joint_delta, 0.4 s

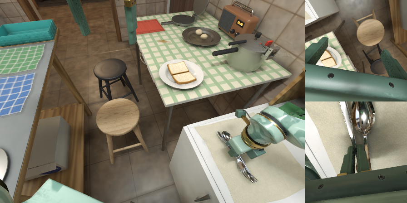R joints 87 47 -100 114 -136 89 7, 445 -203 29, 0 0 -100, 60 -80 0, 6. L joints 140 47 -97 106 164 -127 105, 458 220 392, 0 0 -100, 0 100 0, 110. Torso joints 217. Base. Head 19 52. Camera 192 24 543, 59 20 -79, 32 -95 0

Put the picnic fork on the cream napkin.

R488497498491493489503497 B500500500
